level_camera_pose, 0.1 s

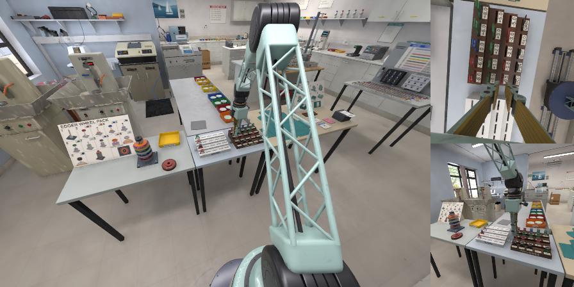R 163 676 909, 0 100 0, 33 1 -95, 18. Camera 786, 0 65 76, 100 0 0
R541669477500600500533501405018

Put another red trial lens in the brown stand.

R531665472500600500533500405018
